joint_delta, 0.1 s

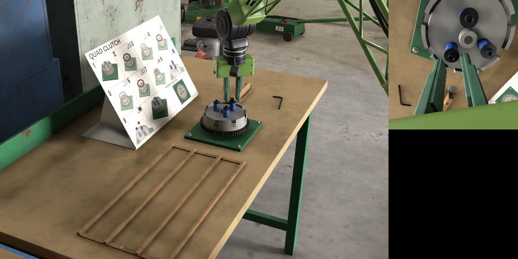R joints 2 43 90 0 47 -164, 933 -30 89, 0 0 -100, 32 95 0, 24. Torso joints 578. Base. Camera -248 809 765, 76 -45 -47, -51 -86 1

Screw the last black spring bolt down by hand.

R494493517497488508500 B500500499
